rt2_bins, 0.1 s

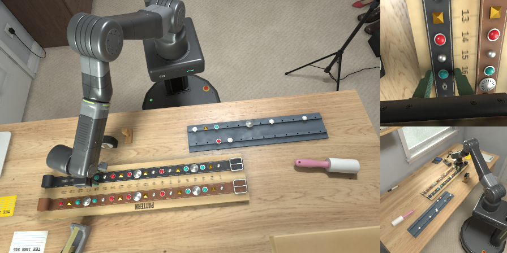R 570 -399 40, 0 1 -100, 99 -12 0, 40. Base. Camera 870 -47 928, -43 5 -90, 21 98 -5

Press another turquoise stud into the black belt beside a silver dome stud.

0 128 128 128 128 128 128 142 128 128 128
